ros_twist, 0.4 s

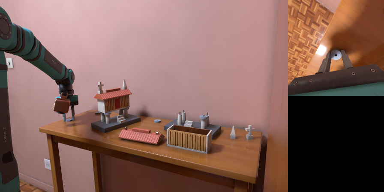R 125 582 14, 0 0 -100, 98 17 0, 33. Camera 448 -567 349, 7 98 -20, 100 -8 -4

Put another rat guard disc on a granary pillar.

twist: {linear: {x: 0.006, y: -0.030, z: 0.131}, angular: {x: 0.00, y: 0.00, z: 0.00}}
gripper: {position: 0.028}
